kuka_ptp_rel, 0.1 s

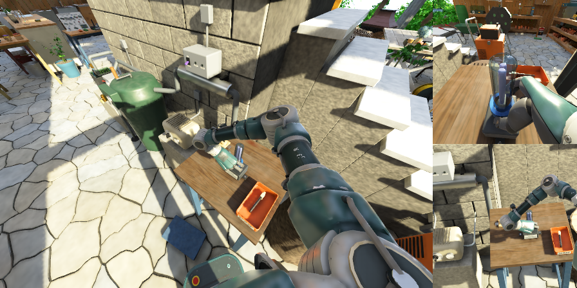R joints 80 28 -116 77 87 -107 -133, 484 -255 84, 16 -54 -83, -96 -29 1, 50, tips 15 15 124, 24 79 125, 6 79 125, -10 42 56, -22 42 51. Torso joints 769. Base. Camera 128 -28 688, 63 -21 -75, -32 -95 0

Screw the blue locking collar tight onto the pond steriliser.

PTP_REL {A1 -1.37, A2 -0.67, A3 2.37, A4 -6.08, A5 3.85, A6 -1.34, A7 3.06}
GRIP(34.7)
